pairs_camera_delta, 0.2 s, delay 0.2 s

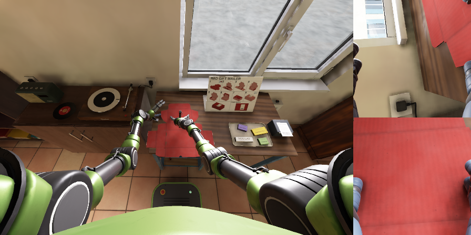R 26 -3 1096, 3 -28 96, 100 -3 -4, 126, tips 0 -75 145, 12 74 147, -12 76 146. L -127 -72 1048, 64 -48 60, -23 62 75, 126, tips 0 78 144, 12 -74 147, -12 -74 147. Base. Head 0 58. Camera 946, 0 -53 -85

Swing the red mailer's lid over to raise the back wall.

R: position x=+1 y=+6 z=+6 rotation rx=-0.6 ry=-0.1 rz=+0.0 grip=-8 thumb thumb_x=+0 thumb_y=+0 thumb_z=+0 index index_x=+0 index_y=+0 index_z=+0 middle middle_x=+0 middle_y=-8 middle_z=+3 | L: position x=+21 y=-16 z=-26 rotation rx=-0.3 ry=+0.9 rz=-0.5 grip=-8 thumb thumb_x=+0 thumb_y=-6 thumb_z=+3 | base forward=+0 left=+0 turn_left=+0.0
